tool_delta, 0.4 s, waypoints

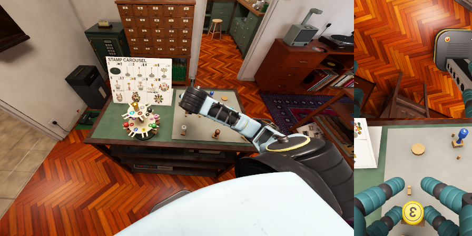R 63 406 417, 7 70 71, 100 -1 -9, 16, tips 19 -16 131, 19 16 131, -19 18 131, -19 -18 131. L -509 223 -55, 0 100 -1, 90 0 43, 112, tips 19 66 131, 19 -66 131, -19 -66 131, -19 66 131. Base. Head -26 52. Camera 622, 0 79 61, 100 0 0

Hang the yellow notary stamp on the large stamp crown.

R416397460519499482501t500500500i500500500m500485495r500515495 L500500500500500500500 B500500500
